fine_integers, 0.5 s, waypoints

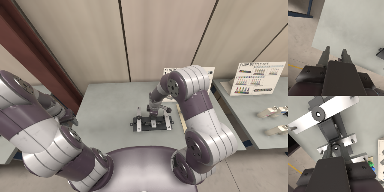R 363 -84 123, 0 0 -100, 97 -23 0, 29. L 297 414 189, -1 0 -100, 30 -96 0, 40. Base. Camera 17 -2 783, 63 -3 -78, -5 -100 0
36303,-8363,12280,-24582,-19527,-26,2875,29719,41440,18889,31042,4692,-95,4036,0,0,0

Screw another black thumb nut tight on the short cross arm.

36301,-8348,12322,-31182,-3533,154,1586,29736,41431,18885,31042,4691,-101,4036,-17,-7,0
